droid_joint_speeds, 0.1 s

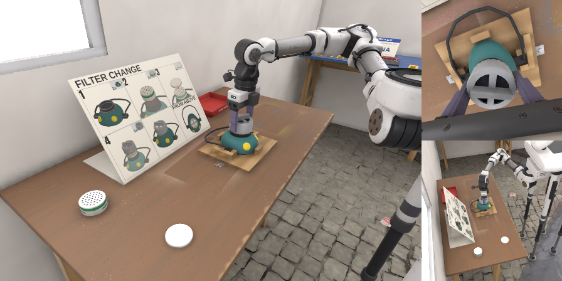R joints 66 108 -84 123 -72 85 63, 638 -15 914, 1 0 -100, -10 -99 0, 73. Torso joints 561. Base. Camera 302 644 1280, 49 -71 -51, -82 -58 2

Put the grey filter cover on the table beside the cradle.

[-0.01, -0.14, 0.07, 0.00, -0.08, 0.13, -1.10, 0.43, 0.000, 0.000, 0.000, 0.00]
